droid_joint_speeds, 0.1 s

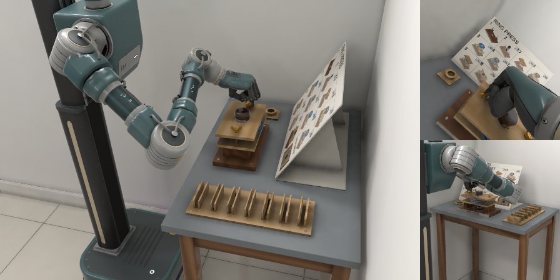R joints 55 17 -80 123 5 -93 72, 456 126 898, 31 9 -95, 90 28 33, 0, tips 21 44 80, 17 49 125, 6 43 75, -10 40 66, -22 39 60. Torso joints 653. Base. Camera 730 -985 1540, -29 77 -56, 95 32 -5

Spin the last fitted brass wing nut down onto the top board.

[-0.05, 0.09, -0.02, 0.22, -0.05, -0.12, 0.02, 1.00, 0.000, 0.000, 0.000, 0.000, 0.000, 0.000, 0.000, 0.000, 0.000, 0.000, 0.000, 0.000, 0.000, 0.000, 0.000, 0.000, 0.002, 0.000, -0.01]
